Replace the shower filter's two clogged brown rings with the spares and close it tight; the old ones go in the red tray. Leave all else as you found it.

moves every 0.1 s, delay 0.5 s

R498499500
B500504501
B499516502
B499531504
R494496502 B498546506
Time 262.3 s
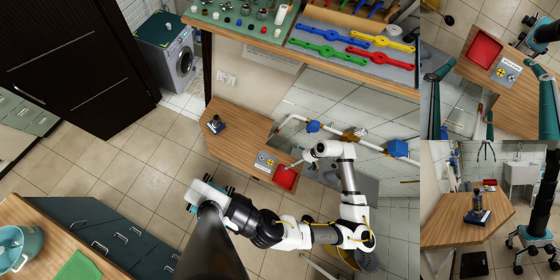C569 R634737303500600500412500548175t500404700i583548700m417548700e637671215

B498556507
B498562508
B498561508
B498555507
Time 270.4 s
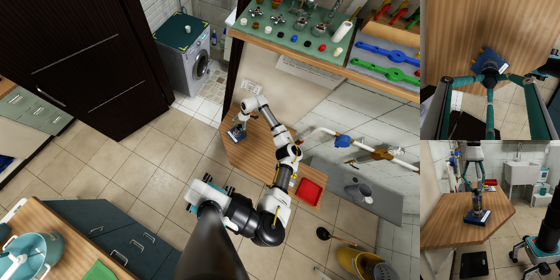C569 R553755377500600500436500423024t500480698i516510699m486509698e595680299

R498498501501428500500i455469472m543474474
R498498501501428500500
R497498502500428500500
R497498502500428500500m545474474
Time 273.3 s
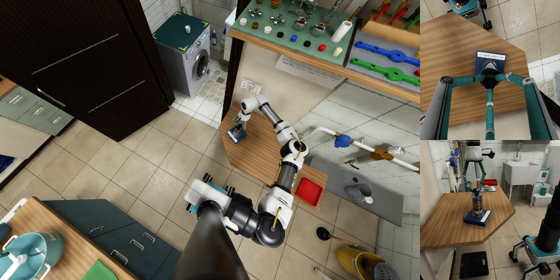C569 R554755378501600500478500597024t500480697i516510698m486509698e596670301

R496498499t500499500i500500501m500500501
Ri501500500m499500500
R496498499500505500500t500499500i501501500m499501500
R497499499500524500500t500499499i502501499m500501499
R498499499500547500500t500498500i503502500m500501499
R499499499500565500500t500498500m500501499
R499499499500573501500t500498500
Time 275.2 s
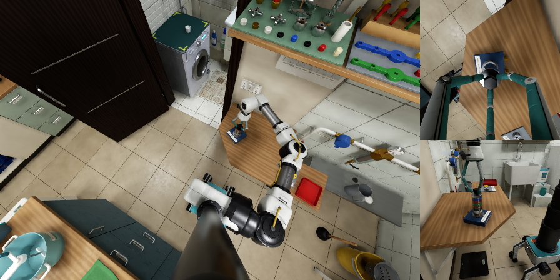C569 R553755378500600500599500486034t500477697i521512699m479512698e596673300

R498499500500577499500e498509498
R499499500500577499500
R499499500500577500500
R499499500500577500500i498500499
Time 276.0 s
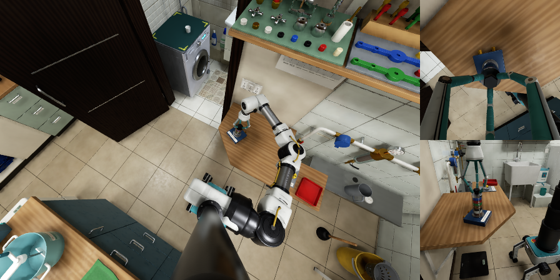C569 R553755378500600500477500403033t500477697i522512699m482511698e596676300

R499499499500577500500
R499499499500573499500t500497502i501500501m500500501
R498499499500553500500t500517495i478485492m524486491
R498499499500528500500t500537485i455473476m546473475
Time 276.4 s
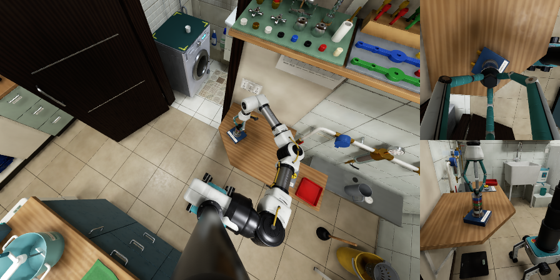C569 R554755378500600500413500451033t500476698i521512699m482511698e596679299

R498499499500503500500t500549475i443467460m559466458
R498499499500484500500t500542480i448471467m552469465
R498498499500463500500t500534486i456475475m545472473
R498498499500446499500t500535485i454473473m547471471
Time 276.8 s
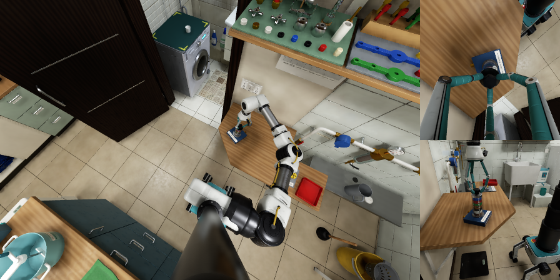C569 R554755378500600500405500530033t500475699i520512698m481510698e595681298

R498498499500434499500t500540482i449470468m553468465
R498498499500428499500m552469465
R498498499500427500500t500533487i457475476m544473474
R499498500500426499500t500531488i460477478m542475476
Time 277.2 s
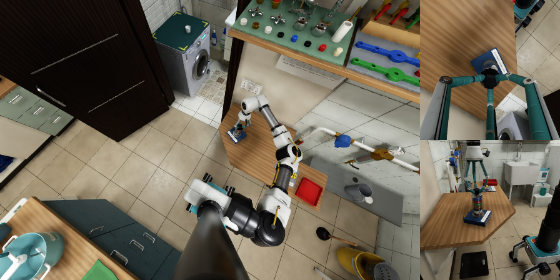C569 R554755377500600500407500536025t500480696i515510697m485509697e595681298

R499498500500426499500m542474476
R498498500500426499500i459477478
R498498500500426500500
R498498500500426500500t500535485i453473472m547471470
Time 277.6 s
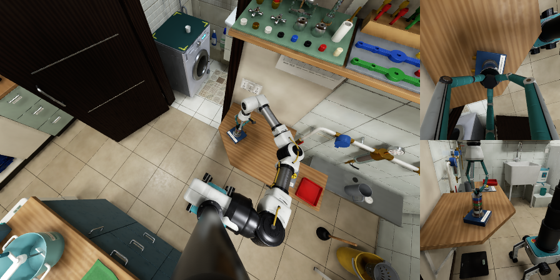C569 R554755377500600500405500468025t500480697i516510697m485509697e596679299

R498498500500426500500t500540482i448470467m552468465
R498498500500426500500t500544478i444468461m557465458
R498498501500426500500
R498498501501426500500
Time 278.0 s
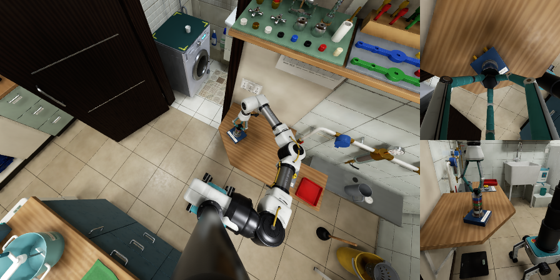C569 R554755377500600500457500410025t500480697i516510697m485510698e596677299

R497498500501426500500t500543479i444467461
R497498500501426500500
R497498500500426500500
R497498500500426500500
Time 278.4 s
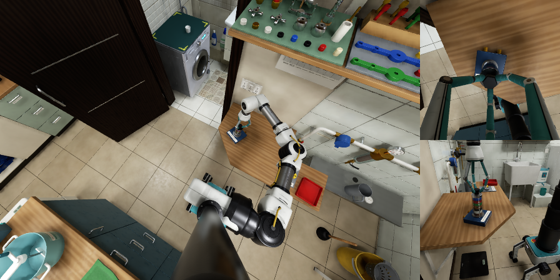C569 R554755377500600499534499406024t500481696i515511697m485510697e596675300

R497498500500426500500
R497498500500426501500
R497498500500425501500
R497498500500425501500
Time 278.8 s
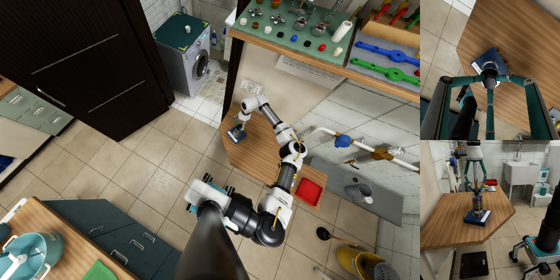C569 R554755377500600500591499459024t500481696i515511697m484510697e596673300

R497498500500426500500t500543480m559465457
R497498500500426500500
R497498500500426500500
R497498500499429500500
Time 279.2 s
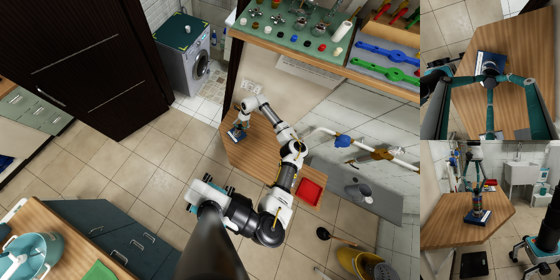C569 R554755377501600500593499537024t500481696i515511697m484510697e596671301

R497498500499448500500
hold
R497498499500488500500
hold
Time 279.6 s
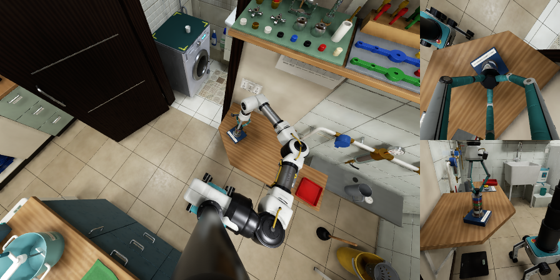C569 R554755378501600500538499593024t500481696i514511697m484509697e597670301

hold
hold
Rt500523492i469482485m534481484
R498498499499501500500t500499500i500500501m500500501
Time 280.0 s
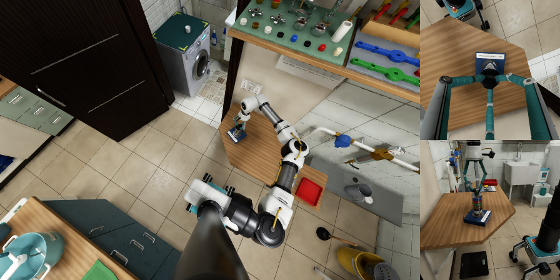C569 R554755378501600500485500599024t500480696i514511697m484509697e596669301

Rm499500500
R498499499499505500500t500499500i501501500m499500500
R498499499500523500500t500499499i501501499m500500499
R499499499500545500500e500507498
R499499499501562500500
R499499499501571500500t500501500
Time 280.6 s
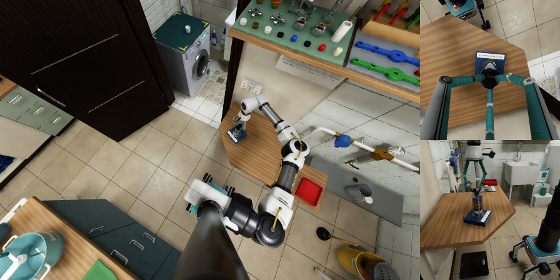C569 R553755378501600501483499599026t500479697i515511697m483509698e597669301

R499499500501573500500t500502500
R498499499500574500500t500503500
R499499499500574501500m501498499
R499499499500575500500t500503500m501497499
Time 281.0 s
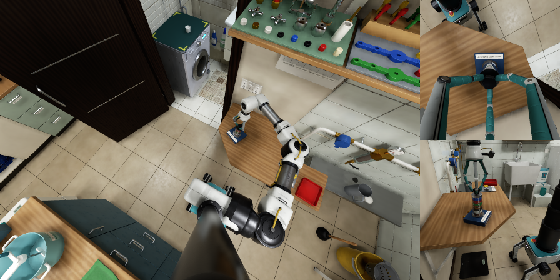C569 R553755378501600500501500600031t500477696i517512697m481511698e597670301

R499499499500575500500m502496499
R498499500500575500500i498499500
R498499500501574500500
R498499499501574500500i497499500m502496500
